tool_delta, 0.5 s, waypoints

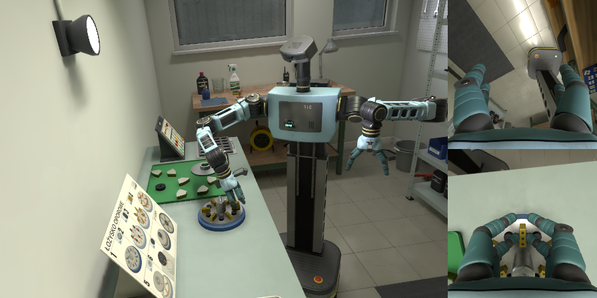R 4 712 1102, 35 94 1, 3 0 -100, 15, tips 19 -16 131, 19 15 131, -19 12 129, -19 -11 129. L 497 575 1058, 0 100 0, -91 0 42, 112, tips 19 66 131, 19 -66 131, -19 -66 131, -19 66 131. Base. Camera 783, -3 40 92, 100 8 0

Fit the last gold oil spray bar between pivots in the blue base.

R497500509501488500501t500500500i500500500m500487494r500513494 L500500500 B501501500
